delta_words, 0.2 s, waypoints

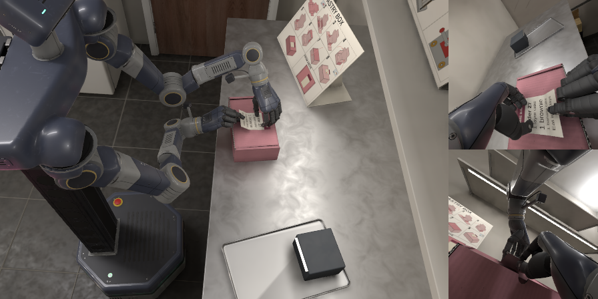R 80 1027 819, 94 33 9, 33 -94 -5, 0, tips 16 40 124, 17 50 125, 6 45 63, -10 43 56, -22 42 51. L 153 1035 824, 0 100 1, -51 -1 86, 34, tips 15 -22 124, 21 -70 125, 4 -71 125, -12 -72 121, -28 -74 109. Base. Camera 1130, 2 83 56, 100 -2 0

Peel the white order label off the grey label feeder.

R up 1t502515494i503483492m500499501r500500500l500500500 L left 1 down 8 tipaway 0 open 1t500500500i501499501m500499500l500501500 B500500500
